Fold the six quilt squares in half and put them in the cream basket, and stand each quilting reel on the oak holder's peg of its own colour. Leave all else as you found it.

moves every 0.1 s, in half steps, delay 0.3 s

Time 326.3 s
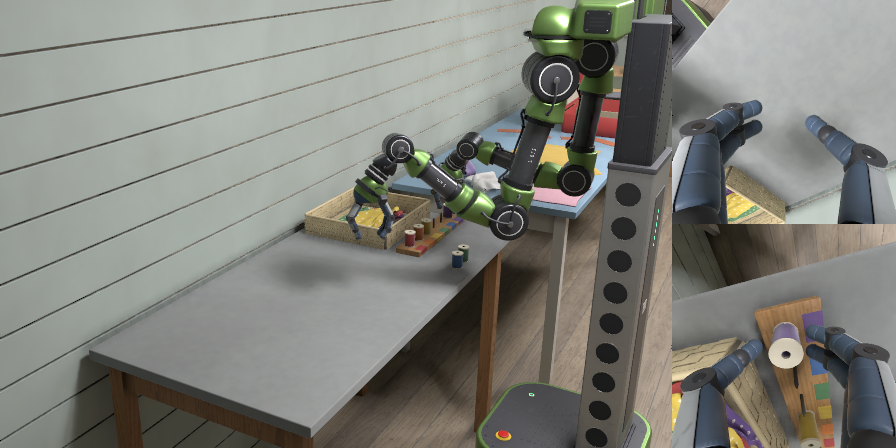C521 R595713860500600500578501437045t500468645i512530646m488531646e686674814 L521681716500600500404500473045t500532645i512469647m488470647e611672719

R501468498
R502452494
R501442484
R502446453498498499500
R501458422498496499500
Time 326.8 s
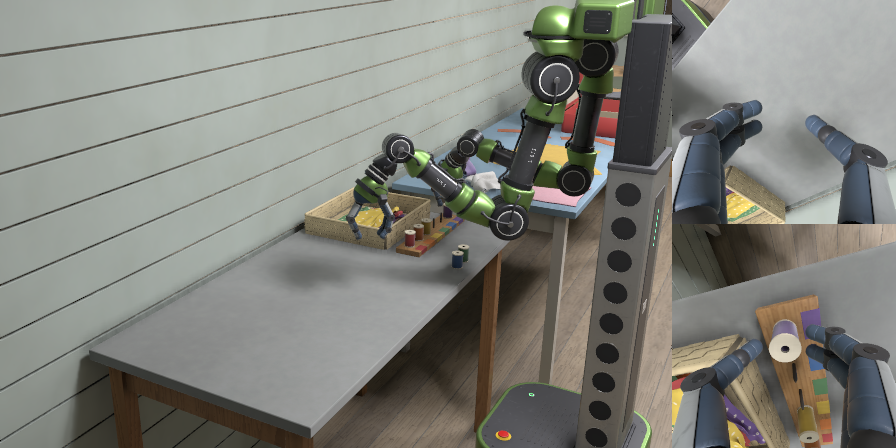C521 R595710860500600500578501437045t500468645i512530646m488531646e686674814 L521681716500600500404500473045t500532645i512469647m488470647e611672719

R500472390498494499500
R500480374
R500488371500496500500
R500494379500496500500
R500498386500496500500
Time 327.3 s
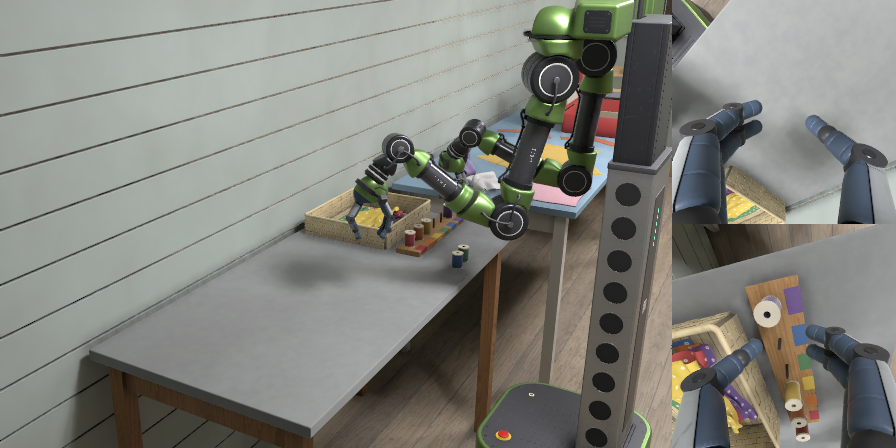C521 R595701850500600500579500439045t500468645i512530646m488531646e686674814 L521681716500600500404500473045t500532645i512469647m488470647e611672719

R500498390497494501500
R501500391
R501500391497496501500
R501500391498496499500
R501500391500494500500
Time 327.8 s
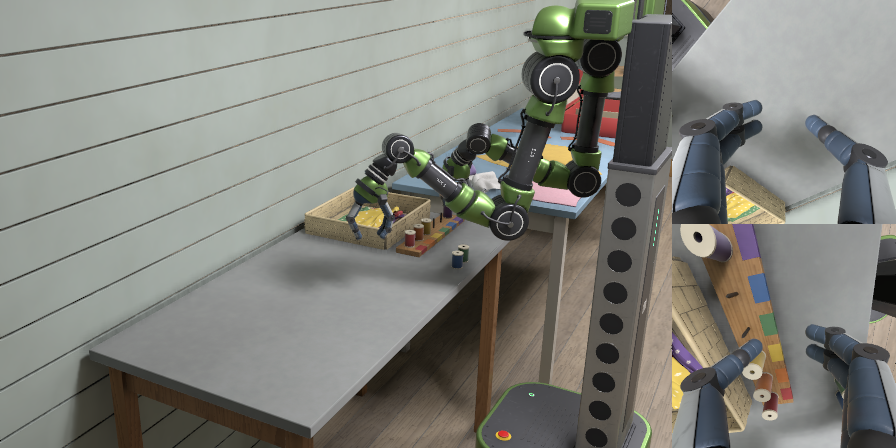C521 R594699824500600501581501441045t500468645i512530646m488531646e689675812 L521682716500600500404500473045t500532645i512469647m488470647e611672719

R501502391
R501504391500496500500
R502504390498496499500
R501504391498496499500
R501504403497496501500
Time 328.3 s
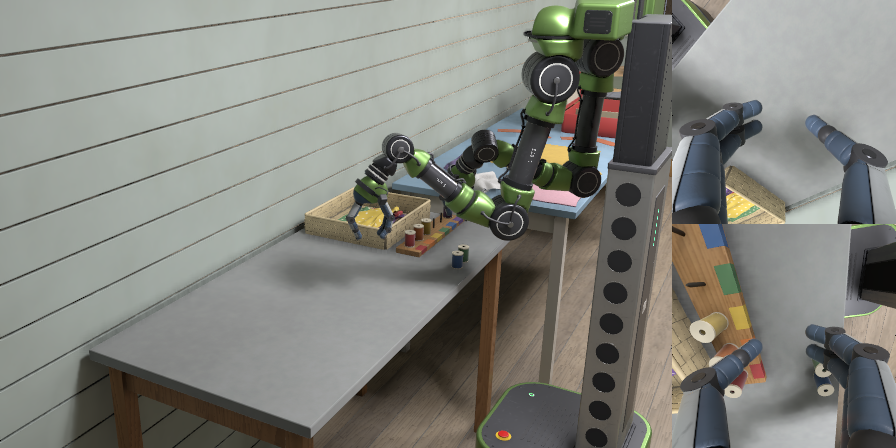C521 R594700802500600501583501444045t500468645i512530646m488531646e687675812 L521682716500600500404500473045t500532645i512469647m488470647e611672720

R502504420497496501500
R503502444
R503502462
hold
hold
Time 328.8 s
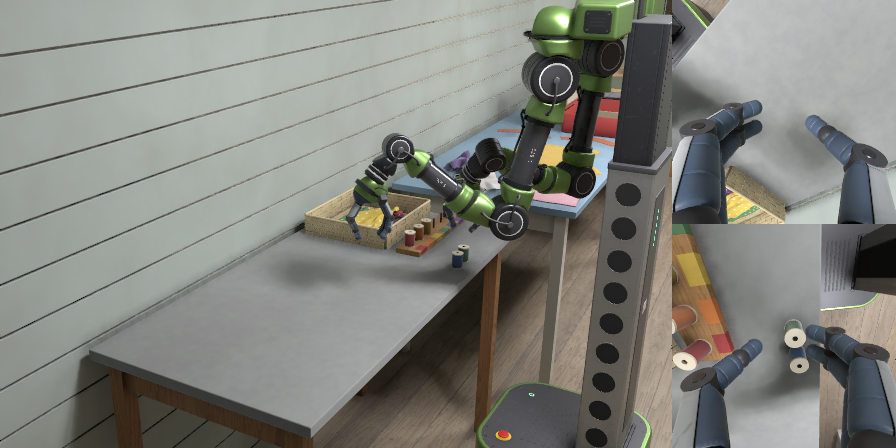C521 R594701782500600501584500446045t500468645i512530646m488531646e682674808 L521682716500600500404500473045t500532645i512469647m488470647e611672720

hold
R503500499
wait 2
R502514501
R502530501
R502554501
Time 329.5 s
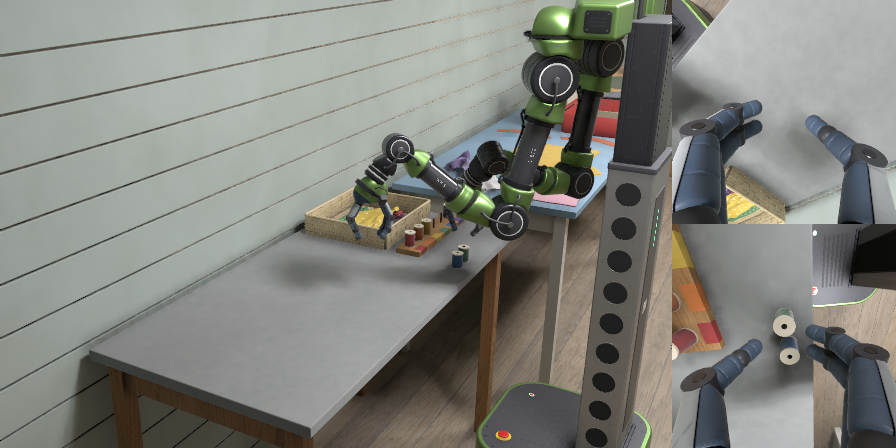C521 R594701775500600500585500447045t500468645i512530646m488531646e680674807 L521682716500600500404500473045t500532645i512469647m488470647e611672720

R502566501
R502568501
R502560501
R503544499
R503530499
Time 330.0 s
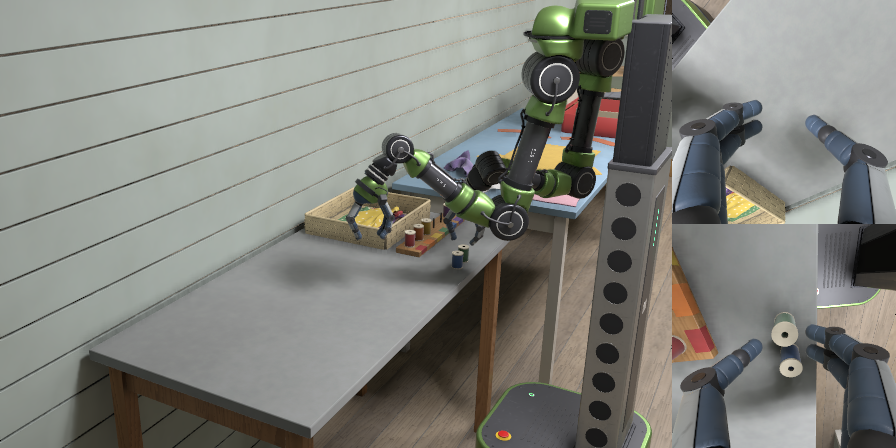C521 R594710776500600500585500447045t500468645i512530646m488531646e682674807 L521682716500600500404500473045t500532645i512469647m488470647e611672720

hold
hold
hold
hold
Rt500505500i500496500m500496500
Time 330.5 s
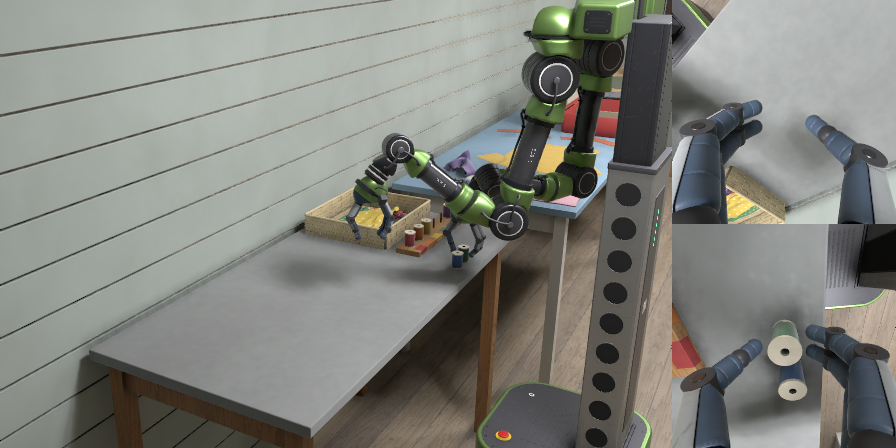C521 R594718775500600500585500447045t500468645i512530646m488531646e683674808 L521682716500600500404500473045t500532645i512469647m488470647e611672719

hold
Rt500505500i500496500m500496500
Rt500505500i500496500m500496500
Rt500505500i500496500m500496500
Rt500505500i500496500m500496500
Rt500505500i500496500m500496500
Rt500505500i500496500m500496500
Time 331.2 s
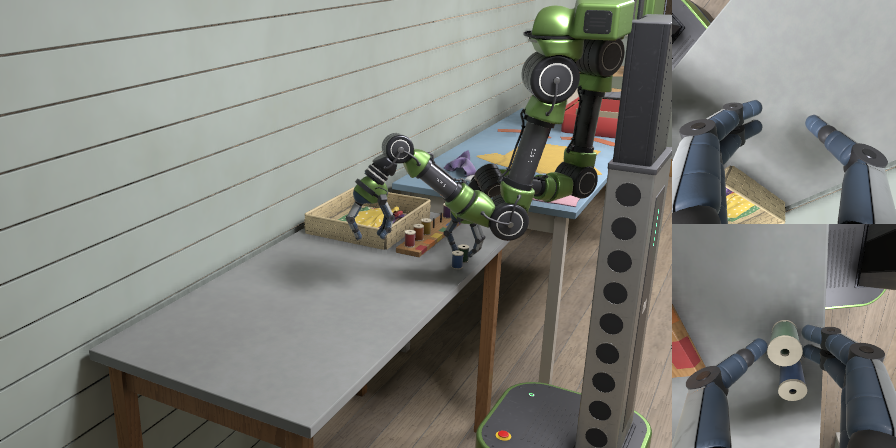C521 R594718775500600500585500447035t500474645i512526646m488526646e683674808 L521682716500600500404500473045t500532645i512469647m488470647e611672719

Rt500499500i500496500m500496500
Rt500501500i500499500m500500501
Rt500506498i500497499m500498499
R502500501t500511496i500495498m500495498
Rt500512496i500493498m500493498
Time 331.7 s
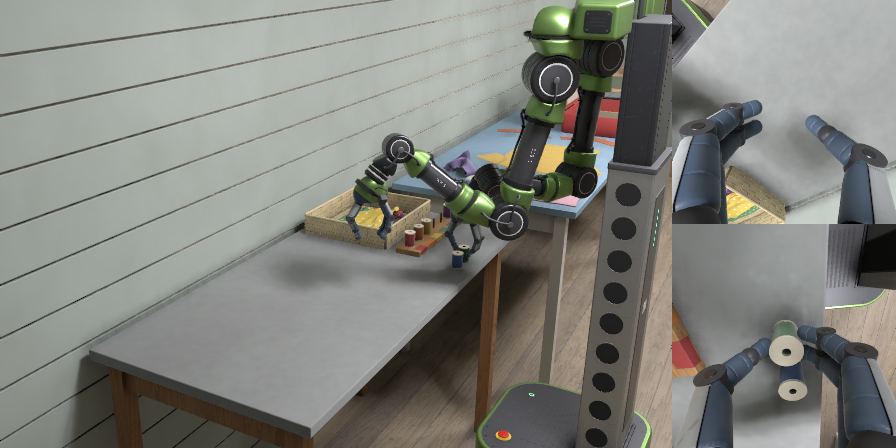C521 R594718775500600500585500447026t500479646i512522647m488522646e683674808 L521682716500600500404500473045t500532645i512469647m488470647e611672719

Ri500492498m500492498
hold
Rt500509497
Ri500491497
hold
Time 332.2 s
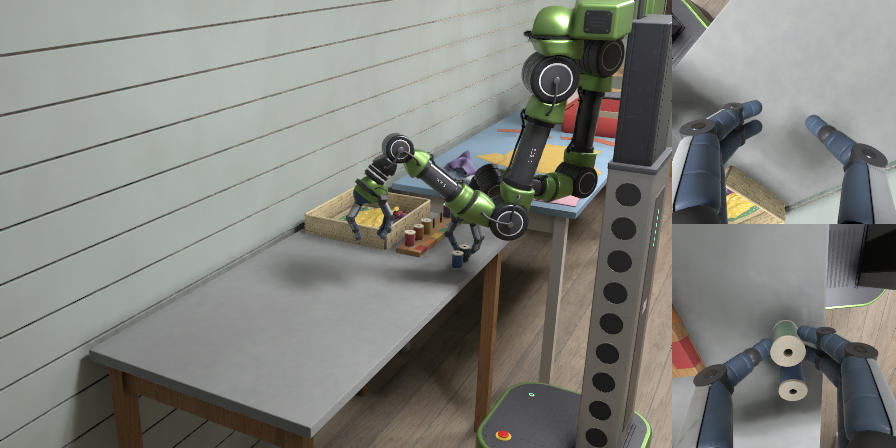C521 R594718775500600500585500447023t500481645i512522646m488521646e683674808 L521682716500600500404500473045t500532645i512469647m488470647e611672719

hold
R503480499
R503460502
R500432512
R496416528
R490418548
R487432565
R484456576
R484472580
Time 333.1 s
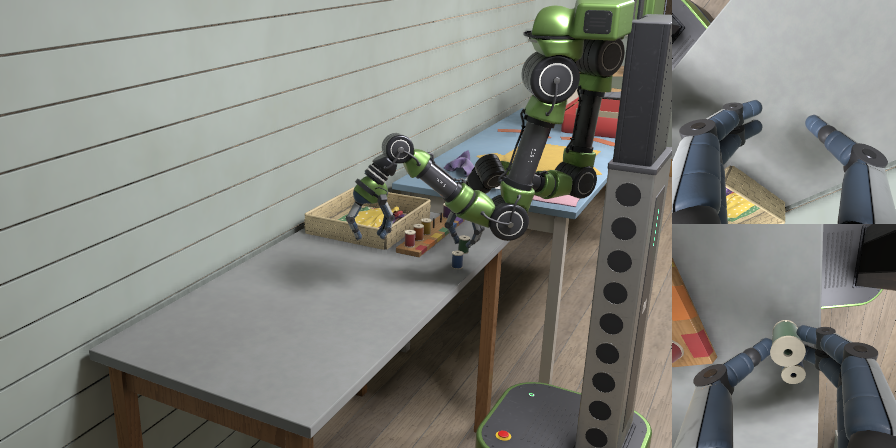C521 R594709777500600500585500447023t500481645i512522646m488521646e682674808 L521682716500600500404500473045t500532645i512469647m488470647e611672719

R483484585
R482490586
R482492591
R480492594
R479492598502500501500
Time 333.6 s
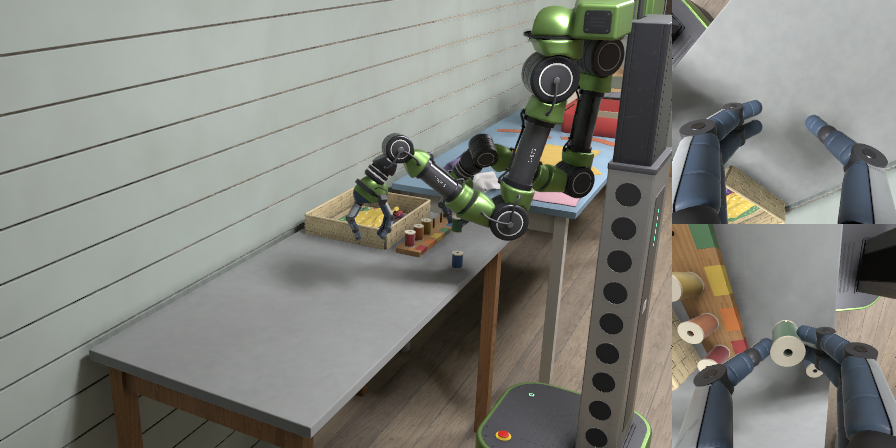C521 R590699792500600499585500447023t500481645i512522646m488521646e681674809 L521682716500600500404500473045t500532645i512469647m488470647e611672719

R479494603
R477496609
R476496611
R477496602
R481498588
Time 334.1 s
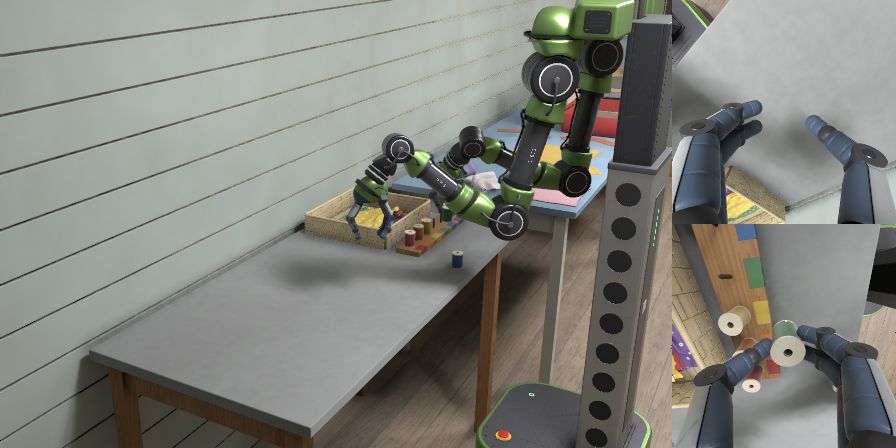C521 R585698811500600499585500447023t500481645i512522646m488521646e680674811 L521682716500600500404500473045t500532645i512469647m488470647e611672719

R487498565m500491497
R492498545
R496498524
hold
hold
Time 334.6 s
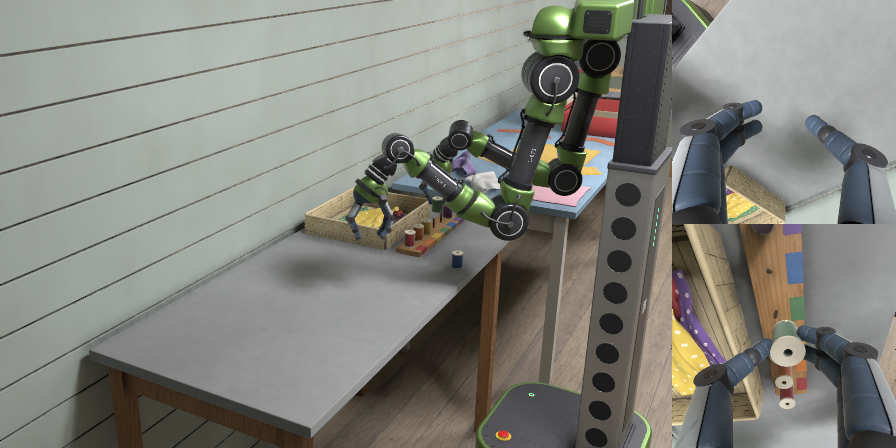C521 R580698830500600499585500447023t500481645i512522646m488521646e675673814 L521682716500600500404500473045t500532645i512469647m488470647e611672719

hold
R502508501
R502516501
R502526501
R500528500
R500528500
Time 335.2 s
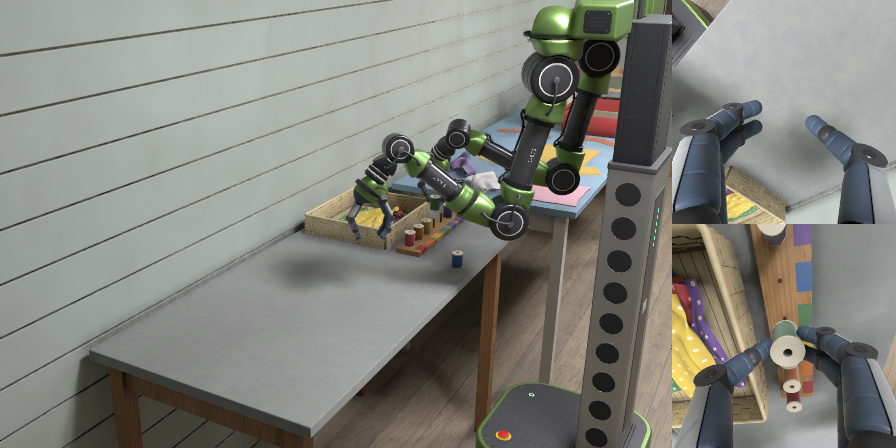C521 R579698834500600500585500447023t500481645i512521646m488521646e674673814 L521682716500600500404500473045t500532645i512469647m488470647e611672719

R502522501
R503518499
R503516499
R503516499
R502518501
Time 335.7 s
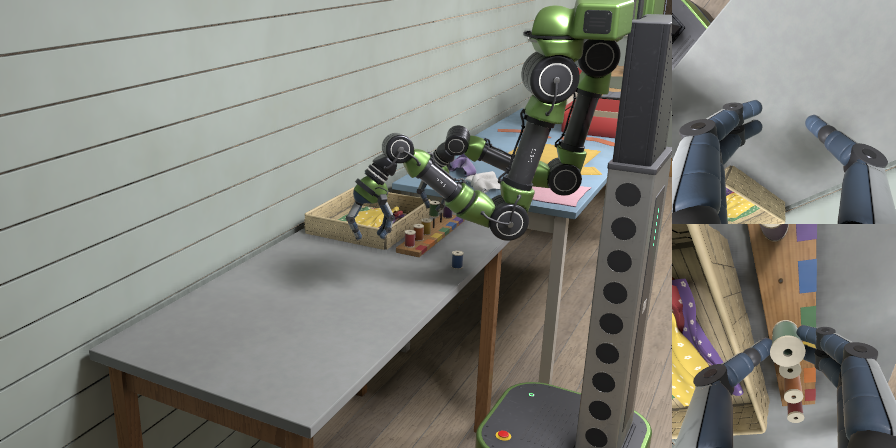C521 R579703834500600500585500447023t500481645i512521646m488521646e676673814 L521682716500600500404500473045t500532645i512469647m488470647e611672719

R502522501
R502524501t500508498
R503526499
R503524499
R503522499
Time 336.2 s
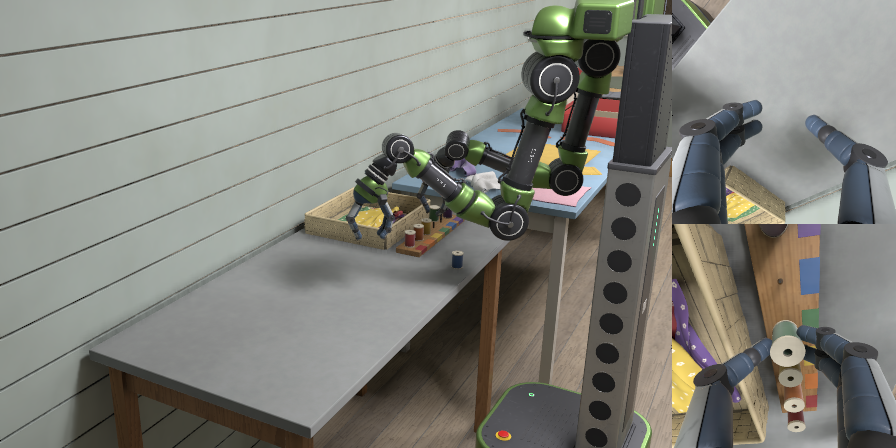C521 R579707835500600500585500447023t500481645i512521646m488521646e677674814 L521682716500600500404500473045t500532645i512469647m488470647e611672719

R503518499
R502512501
hold
R502502501
hold
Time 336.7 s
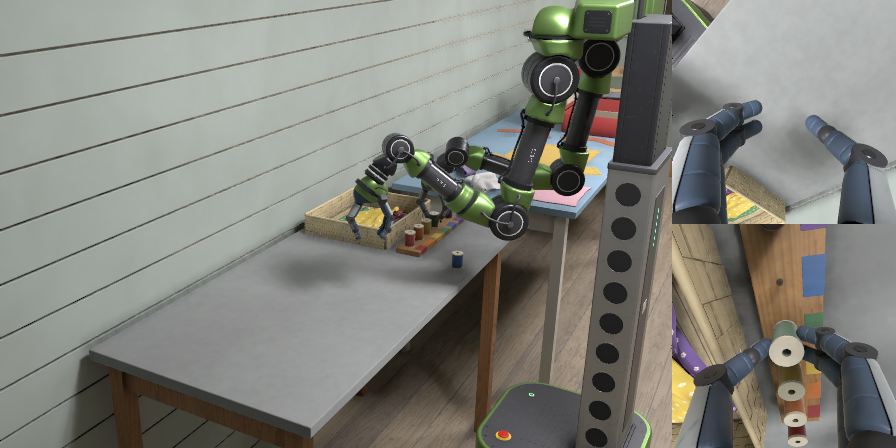C521 R579712834500600500585500447023t500480645i512521646m488521646e678674814 L521681716500600500404500473045t500532645i512469647m488470647e611672719

hold
Rt500505499i500496499m500496499
Rt500501500i500500501m500500501
Rt500499500i500502500m500502500
R503500499t500497500i500503500m500503500
Rt500496499i500504499m500504499
Rt500490500i500508500m500508500
hold
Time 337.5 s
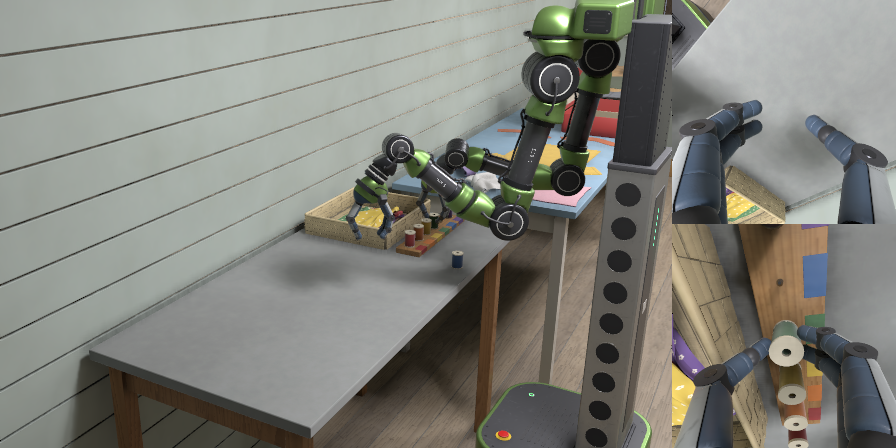C521 R579713835500600500585500447026t500479646i512522646m488522647e678674814 L521681716500600500404500473045t500532645i512469647m488470647e611672719

hold
hold
hold
hold
hold
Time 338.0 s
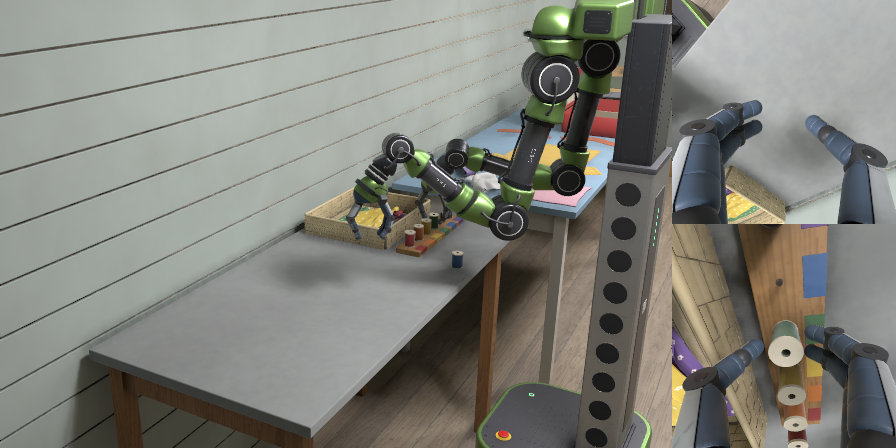C521 R579714834500600500585500447044t500469646i512530646m488530646e678674814 L521682716500600500404500473045t500532645i512469647m488470647e611672719

hold
R502496501
R502492501
R503488499
R503482499
R503474499
R502460497
R503446492
R505442470
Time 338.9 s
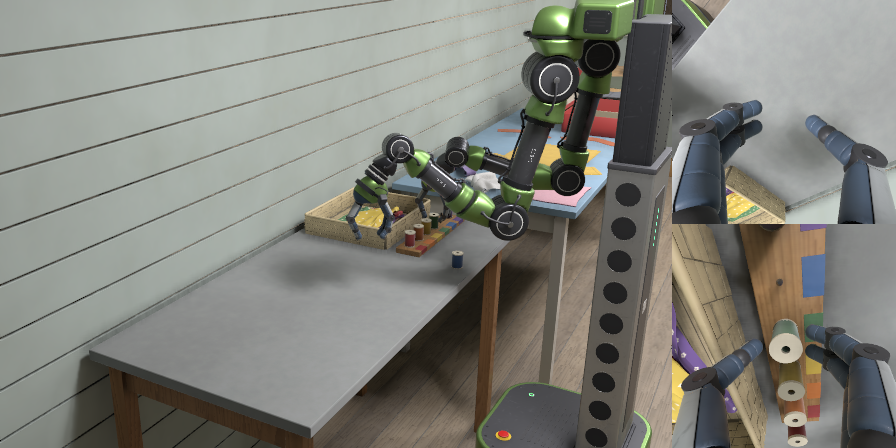C521 R579712834500600500585500447045t500468646i512530646m488530646e678674814 L521682716500600500404500473045t500532645i512469647m488470647e611672719

R509448439
R512462408
R513476387
R514486383
R515492388
